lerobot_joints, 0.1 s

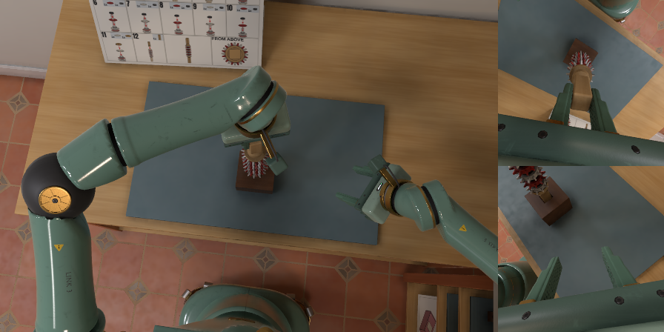R joints 106 67 -101 122 -101 58 -27, 473 -196 169, 27 51 -82, 89 -45 2, 59. L joints 135 8 -110 77 -85 104 -132, 499 14 319, -1 0 -100, -33 95 0, 24. Torso joints 279. Base. Camera 274 -21 1125, 21 5 -98, 13 -99 -2
{"right_j1.pos": 105.8, "right_j2.pos": 67.4, "right_j3.pos": -100.6, "right_j4.pos": 122.5, "right_j5.pos": -101.2, "right_j6.pos": 58.1, "right_j7.pos": -26.5, "right_grip.pos": 53, "left_j1.pos": 135.0, "left_j2.pos": 7.9, "left_j3.pos": -109.8, "left_j4.pos": 77.1, "left_j5.pos": -85.2, "left_j6.pos": 104.2, "left_j7.pos": -132.1, "left_grip.pos": 22, "t1.pos": 279.2, "forward.pos": 0.0, "left.pos": 0.0, "turn_left.pos": 0.0}

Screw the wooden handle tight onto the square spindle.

{"right_j1.pos": 105.8, "right_j2.pos": 67.3, "right_j3.pos": -100.5, "right_j4.pos": 122.5, "right_j5.pos": -101.2, "right_j6.pos": 58.1, "right_j7.pos": -26.5, "right_grip.pos": 53, "left_j1.pos": 135.1, "left_j2.pos": 7.8, "left_j3.pos": -110.0, "left_j4.pos": 77.0, "left_j5.pos": -85.3, "left_j6.pos": 104.5, "left_j7.pos": -132.6, "left_grip.pos": 19, "t1.pos": 279.1, "forward.pos": 0.0, "left.pos": 0.0, "turn_left.pos": 0.0}
